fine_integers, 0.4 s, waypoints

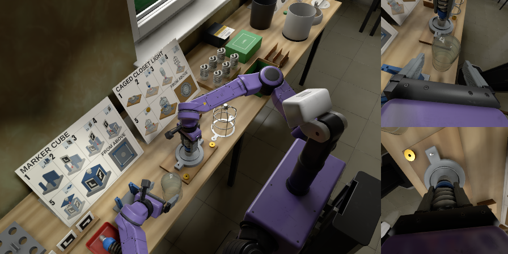R 495 -53 90, 0 0 -100, 99 -17 0, 44. L 431 184 116, 12 -81 -57, -99 -14 0, 94. Base. Camera 28 540 1153, 38 -49 -78, -79 -61 -1
49483,-5294,9029,24024,20200,-18,4444,43131,18372,11569,17793,-15403,9241,9400,0,0,0

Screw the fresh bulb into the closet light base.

49299,-5412,9048,30809,6052,-36,3882,43124,18353,11599,17961,-15302,9309,9400,16,0,-7
